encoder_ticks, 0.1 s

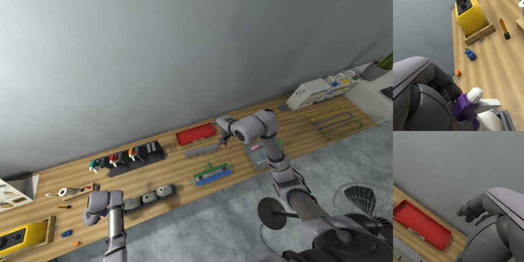R joints 14 28 126 -154 100 -164, 461 -235 475, 0 0 -100, 100 0 0, 96, tips 15 -12 123, 26 105 124, 5 106 125, -16 106 122, -40 102 103. L joints 2 14 76 -22 -88 106, 371 486 188, -1 0 -100, 26 -96 0, 18, tips 15 -29 124, 22 -63 125, 5 -61 125, -11 -40 66, -27 -37 59. Torso joints 725. Base. Camera 221 -23 1040, 45 -17 -88, -35 -94 0
2211,2365,3480,295,3181,183,96,15,-12,123,26,105,124,5,106,125,-16,106,122,-40,102,103,2075,2207,2914,1800,1042,3252,18,15,-29,124,22,-63,125,5,-61,125,-11,-40,66,-27,-37,59,725,0,0,2048

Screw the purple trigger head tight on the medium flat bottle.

2211,2365,3480,295,3181,183,96,15,-12,123,26,105,124,5,106,125,-16,106,122,-40,102,103,2075,2206,2910,1799,1048,3254,12,15,-31,124,22,-59,125,5,-56,125,-11,-40,66,-27,-37,59,725,0,0,2048
